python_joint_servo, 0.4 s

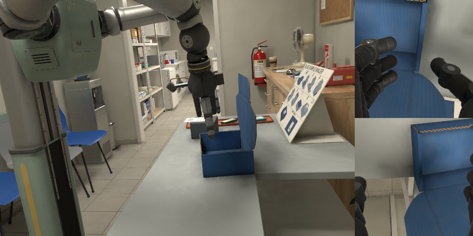R joints 104 41 -115 105 -59 8 57, 539 -161 189, 6 21 -98, -14 97 20, 123, tips 0 -69 148, 23 71 147, 0 71 147, -23 71 147. L joints 100 27 -112 105 -67 -5 84, 531 99 167, 15 -5 -99, -11 99 -6, 40, tips 0 29 145, 23 -28 146, 0 -28 147, -23 -27 147. Torso joints 828. Base. Camera 604 -986 393, -18 96 -22, 98 16 -10
right.servo_j([1.811, 0.707, -2.008, 1.827, -1.037, 0.144, 0.994])
right.gripper.move(0.123)
right.move_thumb(0.000, -0.069, 0.148)
right.move_index(0.023, 0.071, 0.147)
right.move_middle(0.000, 0.071, 0.147)
right.move_ring(-0.023, 0.071, 0.147)
left.servo_j([1.737, 0.469, -1.948, 1.839, -1.162, -0.080, 1.462])
left.gripper.move(0.040)
left.move_thumb(0.000, 0.029, 0.145)
left.move_index(0.023, -0.028, 0.146)
left.move_middle(0.000, -0.028, 0.147)
left.move_ring(-0.023, -0.027, 0.147)
torso.move(0.828)
base.move(0.000, 0.000, 0.000)

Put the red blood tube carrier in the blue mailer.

right.servo_j([1.816, 0.749, -2.010, 1.855, -1.036, 0.140, 0.979])
right.gripper.move(0.126)
right.move_thumb(0.000, -0.075, 0.145)
right.move_index(0.023, 0.073, 0.147)
right.move_middle(0.000, 0.074, 0.147)
right.move_ring(-0.023, 0.074, 0.147)
left.servo_j([1.743, 0.541, -1.956, 1.895, -1.167, -0.083, 1.434])
left.gripper.move(0.048)
left.move_thumb(0.000, 0.035, 0.145)
left.move_index(0.023, -0.033, 0.146)
left.move_middle(0.000, -0.034, 0.147)
left.move_ring(-0.023, -0.033, 0.147)
